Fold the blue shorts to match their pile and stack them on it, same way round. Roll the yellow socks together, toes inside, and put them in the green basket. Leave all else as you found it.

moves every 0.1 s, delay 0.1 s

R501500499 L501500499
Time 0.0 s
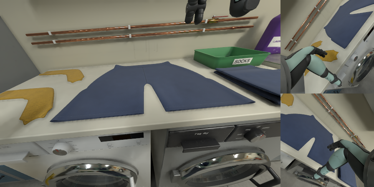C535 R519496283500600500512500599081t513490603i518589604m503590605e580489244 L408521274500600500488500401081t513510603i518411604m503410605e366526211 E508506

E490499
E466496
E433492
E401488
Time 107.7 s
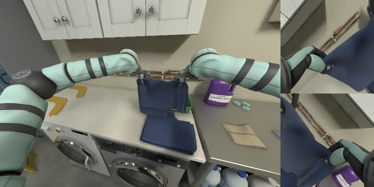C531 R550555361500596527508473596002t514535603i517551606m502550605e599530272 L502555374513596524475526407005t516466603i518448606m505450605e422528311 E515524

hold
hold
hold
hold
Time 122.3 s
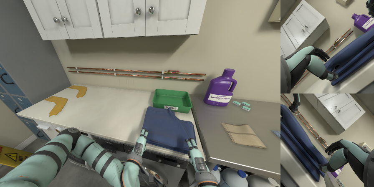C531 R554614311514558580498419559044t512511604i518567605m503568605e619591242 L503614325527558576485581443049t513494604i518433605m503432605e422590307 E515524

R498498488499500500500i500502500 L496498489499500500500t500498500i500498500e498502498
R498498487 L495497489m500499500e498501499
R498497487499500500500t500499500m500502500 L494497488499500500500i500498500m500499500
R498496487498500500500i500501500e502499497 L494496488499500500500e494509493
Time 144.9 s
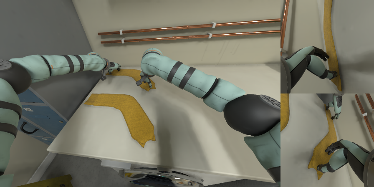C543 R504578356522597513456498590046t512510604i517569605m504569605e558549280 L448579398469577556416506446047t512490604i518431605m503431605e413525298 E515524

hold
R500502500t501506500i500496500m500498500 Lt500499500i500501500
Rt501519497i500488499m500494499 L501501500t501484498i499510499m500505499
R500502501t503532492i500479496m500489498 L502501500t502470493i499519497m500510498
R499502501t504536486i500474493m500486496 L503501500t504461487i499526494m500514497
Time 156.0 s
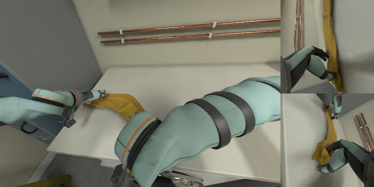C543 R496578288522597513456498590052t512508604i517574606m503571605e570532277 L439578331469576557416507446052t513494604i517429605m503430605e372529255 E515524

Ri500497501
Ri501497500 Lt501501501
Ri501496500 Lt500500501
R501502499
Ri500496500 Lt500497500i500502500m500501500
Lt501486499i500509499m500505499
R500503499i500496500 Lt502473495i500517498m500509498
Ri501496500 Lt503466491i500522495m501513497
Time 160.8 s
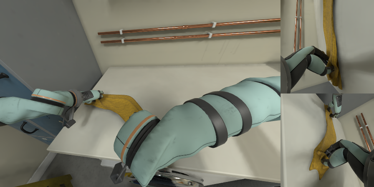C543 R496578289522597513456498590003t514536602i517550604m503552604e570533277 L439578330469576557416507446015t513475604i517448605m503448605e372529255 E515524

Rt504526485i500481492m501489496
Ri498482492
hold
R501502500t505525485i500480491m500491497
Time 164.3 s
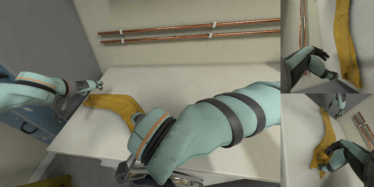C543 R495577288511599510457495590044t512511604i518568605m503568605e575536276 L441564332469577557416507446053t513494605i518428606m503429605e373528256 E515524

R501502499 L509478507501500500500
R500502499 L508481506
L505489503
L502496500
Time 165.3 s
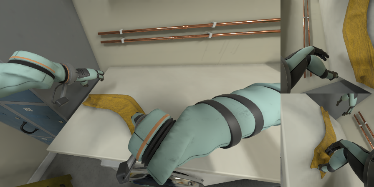C543 R495578288511599511457495590044t512511604i517568605m503568605e575537276 L444556335469576557416507446052t513493605i518428606m503429605e375525259 E515524

hold
hold
hold
Ri501500500
Rt501499500
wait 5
R500502499t500503500i500498500m500499500
R500502500500499501500t501512499i500493499m500496499
R500502500501499501500t500501500i500499500m500499500
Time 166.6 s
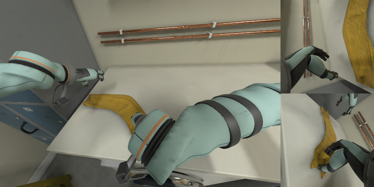C543 R495578288510599511456494590037t513516604i518565605m503565605e575537276 L444556335469576557416507446052t513493605i518428606m503429605e375525259 E515524

R500502500t501512498i500492499m500495499
R500502500501500500500t500500501i500499501m500499501
R500502500t500504500i500497500m500499500
R500502500501500501500t501513498i500491499m500495500
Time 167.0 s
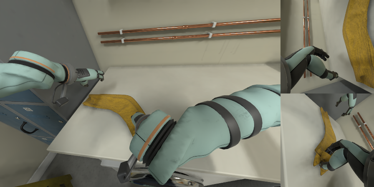C543 R495578289509599512456493590031t513520604i518562605m503564605e575538276 L444556335469576557416507446052t513493605i518428606m503429605e375525259 E515524

Rt500499500i500497500m500496500
R500502500501500500500t501506499i500495500m500497500
R499502500t502516494i500488497m500493498
R499502500501500500500t500497501i500501501m500499500
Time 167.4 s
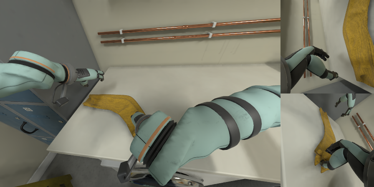C543 R495578289509599514457491590017t513527603i518556604m503559605e575538276 L444556335469576557416507446052t513493605i518428606m503429605e375525259 E515524

R500502500501499501500t500496501i500501500
Rt500503500i500496500m500498500
R500502500501500500500t499497502i500501501m500499501
Rt499500502i500499502m500496501
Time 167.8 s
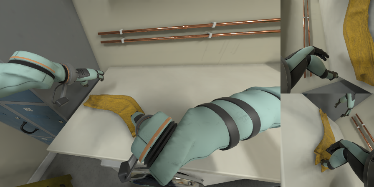C543 R495578290508599515456489589012t514530603i518553604m503556604e575539276 L444556335469576557416507446052t513493605i518428606m503429605e375525259 E515524

R500502500501500500500t499497502i500499501m500497501
R500503501501500501500t500500501i500498501m500495500
R500503501t500503499i500498499m500498499
Rt501514495i500492497m500495498
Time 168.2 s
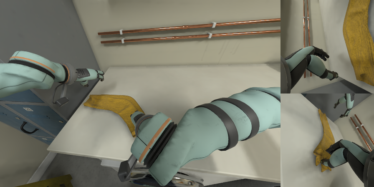C543 R494578290507598516456488589009t513530604i517550605m503552605e575539277 L444556335469576557416507446052t513493605i518428606m503429605e375525260 E515524

R499503500501500500500t503526488i499484493m500492496
R499502500t505533481i499478489m501489495
R500502500501500501500t505529483
Rt505529482
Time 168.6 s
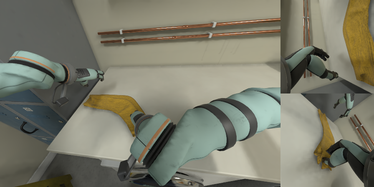C543 R494578291506598518457487589001t513535603i517548604m504548603e575540277 L444556335469576557416507446052t513493605i518428606m503429605e375525259 E515524

R500503499t505529482m500491496
Rt505530482
Ri499478490
Rm500491496
Ri499478489
Rt505531481i499478489m500490496
hold
Ri499477489
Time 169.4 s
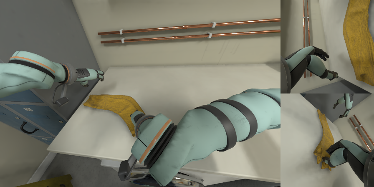C543 R494578291506598518457486589001t513534603i517548604m503547604e575540277 L444556335469576557416507446052t513493605i518428606m503429605e375525260 E515524

Rt505532481i499477488
R500503499
R501501499500498500500i499477488
R501499499500497500500t505533480m501490495
R502497499501497500500
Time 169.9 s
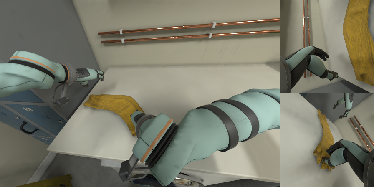C543 R494578291505598518455486588000t513534603i517548605m503547604e576541276 L444556335469576557416507446052t513493605i518428606m503429605e375525259 E515524

R504495499501496501500
R505493499500494501500i499476487
R506492498500493501500
R508493498501493502500
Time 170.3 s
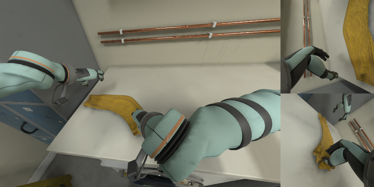C543 R496575291503598519448485584000t513534603i517548605m502546604e581542275 L444556335469576557416507446052t513493605i518428606m503429605e375525259 E515524

R510494498501493502500
R512496499500492502500
R513498499499492501500
R516499499499492501500
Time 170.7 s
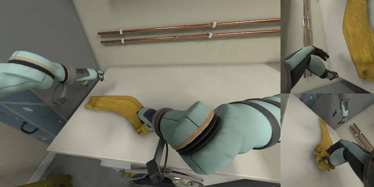C543 R501573290498598520439483577000t513534603i517548605m502546604e590546271 L444556335469576557416507446052t513493605i518428606m503429605e375525259 E515524

R518500498500492501500
R521500498500492501500
R523499500499492501500
R523500500499491501500
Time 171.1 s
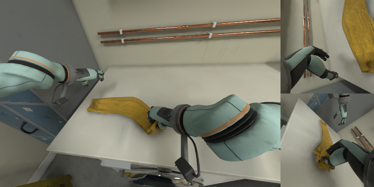C543 R510572290494598518430483569000t514534603i517548605m502546604e601551263 L444556335469576557416507446052t513493605i518428606m503429605e375525259 E515524

R523500499499491501500
R524500499499492501500
R524500500499492501500e520509478
R524500500499493500500e517508479
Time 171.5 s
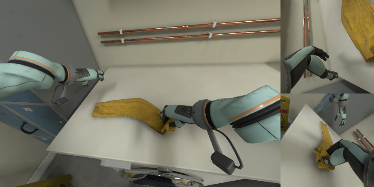C543 R520572290490598516421482559000t514535603i517548605m502546604e612555253 L444556335469576557416507446052t513493605i518428606m503429605e375525259 E515524

R523500500499494500500i499475487
R521500500498496500500
R521501500498497500500t504533480
R522501501499497500500
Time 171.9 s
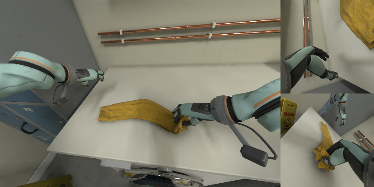C543 R530573291488598513417483554000t514535603i517548605m502546604e618557245 L444556335469576557416507446052t513493605i518428606m503429605e375525259 E515524

R522501501499497499500
R522501501499497499500m502490495
R522501501498497500500
R522500501498497500500
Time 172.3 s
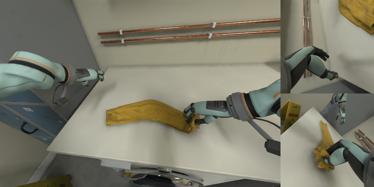C543 R540573291488599510415484550000t515535604i517549605m505546604e623556237 L444556335469576557416507446052t513493605i518428606m503429605e375525259 E515524

R521501501499497499500
R520501501499497499500t503533479
R518501501499498500500
R515501501499498500500
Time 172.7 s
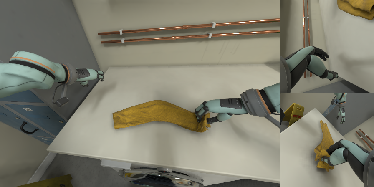C543 R549573292488599508413485547000t515535604i517549605m505546604e625556231 L444556335469576557416507446052t513493605i518428606m503429605e375525259 E515524

R512501501
R510501500500499500500
R508500500500499500500
hold
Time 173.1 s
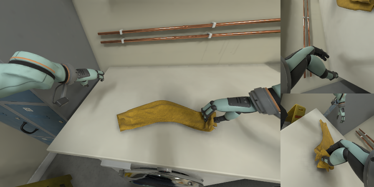C543 R554573293487599507412485545000t515535604i517549605m505546604e626556229 L444556335469576557416507446052t513493605i518428606m503429605e375525259 E515524

hold
hold
hold
R500500499499500497500
R499499500497500495500
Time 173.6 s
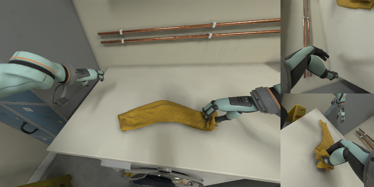C543 R554573293489599506411488545000t515535604i517549605m505546604e626555230 L444556335469576557416507446052t513493605i518428606m503429605e375525259 E515524

R498497501496500493500
R497497502496500491500
R496497502495500489500
R496497502494500487500
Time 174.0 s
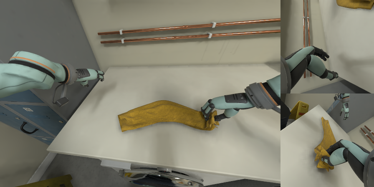C543 R553572294500600500411500545000t515535604i517548605m505546604e623550237 L444556335469576557416507446052t513493605i518428606m503429605e375525259 E515524

R496497502493500487500
R495498502493500487500
R495498502493500486500
R495498502493500486500
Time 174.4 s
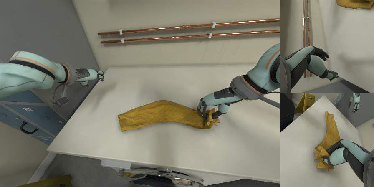C543 R552571294521597489413523544000t515535604i517548605m505546604e617543247 L444556335469576557416507446052t513493605i518428606m503429605e375525259 E515524

R495500503494500486500
R495501503494500487500
R495500502493500487500
R494501502493500486500
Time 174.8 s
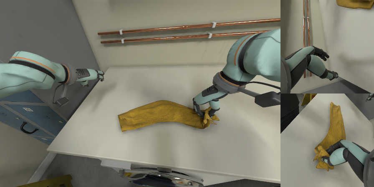C543 R551571296540589479420545540000t515534604i517548605m505546604e608535256 L444556335469576557416507446052t513493605i518428606m503429605e375525259 E515524

R494502502494500486500
R494502501494500487500
R494502502494500487500
R493502502494500486500
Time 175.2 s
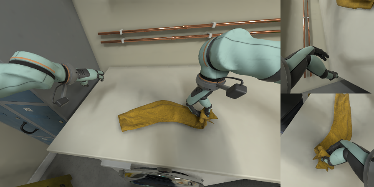C543 R548571297560574469434567534000t515534604i517547605m505546604e598529263 L444556335469576557416507446052t513493605i518428606m503429605e375525259 E515524

R493503502493500486500
R493505503494499487500t503534479
R493506502495499489500
R495507501495500491500
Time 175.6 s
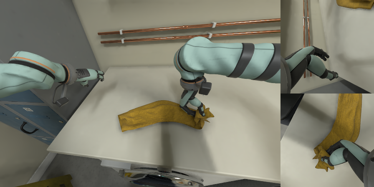C543 R546572298572559464447581527000t515534604i517547605m505545604e586524269 L444556335469576557416507446052t513493605i518428606m503429605e375525259 E515524

R496506501497500493500
R497504501498500495500
R499503500
R500501499
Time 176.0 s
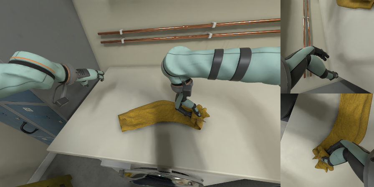C543 R545574299577550460456587522000t515534604i517547605m505545604e581524271 L444556335469576557416507446052t513493605i518428606m503429605e375525259 E515524

hold
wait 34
Rt503533480i499477488
R501500498t501523489i499485493m499495498
R502500498t498506498i500495499m499501501
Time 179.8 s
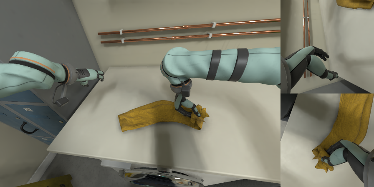C543 R545574299577550461455587522000t514533604i516547605m505545604e581524271 L444556335469576557416507446052t513493605i518428606m503429605e375525259 E515524

Rt498496500i501502500m499504501
R502499498t498494500i503504500m499506501
R502499498t498495500i502503500m499505501
R502498498t498493500i501506500m498508501
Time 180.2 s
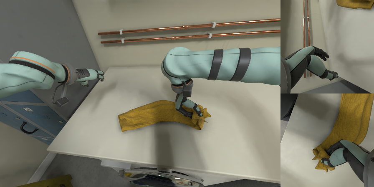C543 R545574298577550461455587522009t513529604i518550605m504550605e582523271 L444556335469576557416507446052t513493605i518428606m503429605e375525259 E515524

R501497499t500496500i500503500
R501497499t500495500i499505500m499509500
R500497499t501498500m500507500
R496495501501500501500t500495500i500505500m500509500
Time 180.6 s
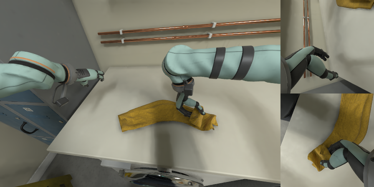C543 R545572298577550461455587523021t513524604i517555605m503559605e581522270 L444556335469576557416507446052t513493605i518428606m503429605e375525259 E515524

R491493503502500504500t500497500e497502502
R488490505504500509500t500495500i500505500m501504500e503506501
R489487505507500513500m501499500
R493485503508500514500t500496500i500504500
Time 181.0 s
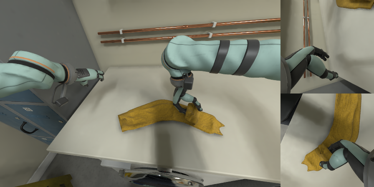C543 R540567301569564466443577529030t513519604i518560605m503563605e583523270 L444555335469576557416507446052t513493605i518428606m503429605e375525259 E515524

R496485501508500515500t500496500i500503500m500499500
R499488499507500515500i500503500m500501500
R501490499507500515500t500497500m500502500
R502494499508500516500i500502500m500502500
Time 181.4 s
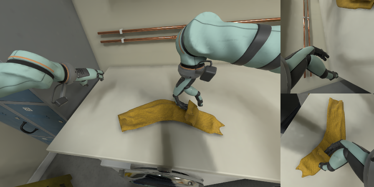C543 R539563301554580473429560536035t512516604i518563605m503563605e592526266 L444556335469576557416507446052t513493605i518428606m503429605e375525259 E515524

R503497498508501516500t500497500i500502500m500502500
R504498497507501515500i500502500m500502500
R505498496507500515500t500497500i500502500m500502500
R505499496507500515500i500502500m500502500
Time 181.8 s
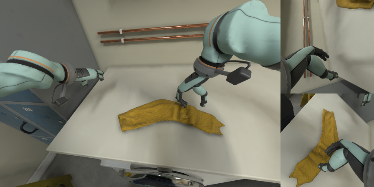C543 R540562301533593483417537542040t512513604i518565605m503566605e603534261 L444556335469576557416507446052t513493605i518428606m503429605e375525259 E515524

R506499496508500515500t500498500i500503500m500502500
R507499496508500515500i500502500e521526483
R508500495507500515500t501498500i500502500m500502500e520526481
R509500495507500515500
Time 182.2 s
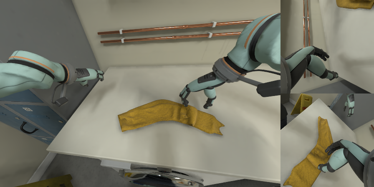C543 R542562300510599495412511545044t512511604i518568605m503568605e612544253 L444556335469576557416507446052t513493605i518428606m503429605e375525259 E515524

R509500495507500515500t500497500i500502500m500502500
R509501494507500514500t500498500
R509501494506500512500t500498500i500502500m500502500
R508500495505500510500
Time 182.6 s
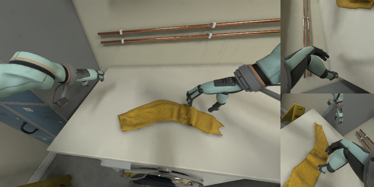C543 R546562298487599507412485545048t513509604i518570605m503570605e620554243 L444556335469576557416507446052t513493605i518428606m503429605e375525259 E515524

R507500496504500509500
R506501497503500507500
R504501497502500505500
hold
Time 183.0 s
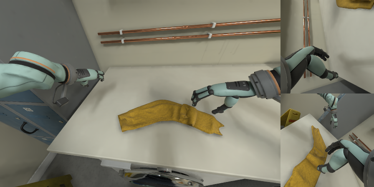C543 R548562297477597512414475544049t513509604i518570605m503570605e622559237 L444556335469576557416507446052t513493605i518428606m503429605e375525259 E515524

hold
R500500499500500500500
hold
R501501498t500501500i500499500m500499500
R503501497500501499500
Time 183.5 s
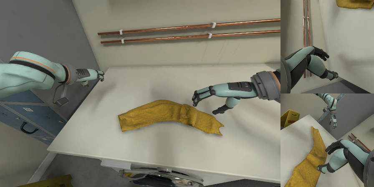C543 R548562297477597512414474544049t513509604i518570605m503570605e623559236 L444556335469576557416507446052t513493605i518428606m503429605e375525259 E515524

R506501495499501498500t500503500i500497500m500497500
R508502492498502497500t500506500i500497500m500499500
R510503491498503496500t501515498i500491499m500495499
R509505492498504496500t500503500i500496500m500496500
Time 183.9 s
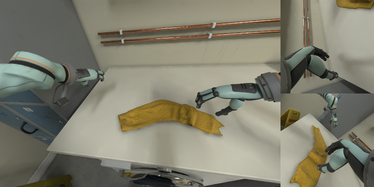C543 R551563295481598510414478547043t513512604i518567605m503568605e625556232 L444556335469576557416507446052t513493605i518428606m503429605e375525259 E515524

R508507493497504496500t500509499i500493499m500495499
R506509494497504496500t499498501i500500501m500499501
R504511496498503496500t500501501i500497501m500496501
R503515498498503495500t500505500i500496500m500498500
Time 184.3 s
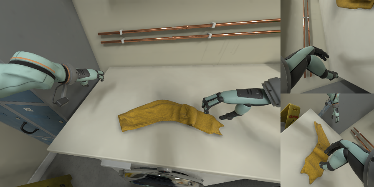C543 R554567292488599507416486553031t513519604i518562605m503564605e626555229 L444556335469576557416507446052t513493605i518428606m503429605e375525259 E515524

R501518498497502495500t501517496i500488497m500493498
R499521499497501496500t500501500i500498500m500499500
R499522499498501497500t500496501i500502501m500498501
R500514499499500498500m500500501
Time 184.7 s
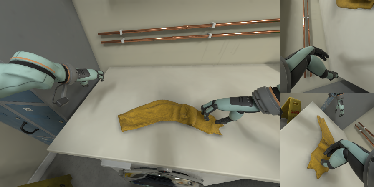C543 R555575292494600503417493556018t513527603i518555604m503560605e626557230 L444556335469576557416507446052t513493605i518428606m503429605e375525259 E515524

hold
hold
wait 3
R500501499
R500502499
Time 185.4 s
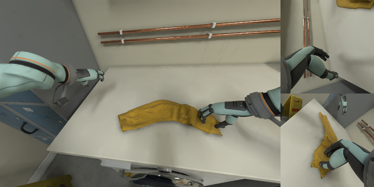C543 R555578292495600503417495555027t513520605i518559606m503559605e626557230 L444556335469576557416507446052t513493605i518428606m503429605e375525259 E515524

R500502499
R500502499
R500503499
Rt500499500
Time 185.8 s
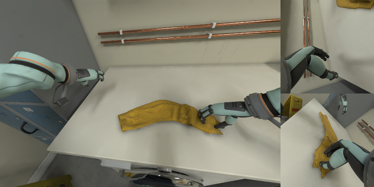C543 R555578292496600503417495555026t513520605i518559606m503559605e626558230 L444556335469576557416507446052t513493605i518428606m503429605e375525260 E515524

hold
hold
Rt500498500
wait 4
Rt500503500i500496499m500498500
R499502500501501501500t501512498i500490498m500495499
Rt502524492i499483494m500492497
R499502499501500502500t504534484i499477491m501488495
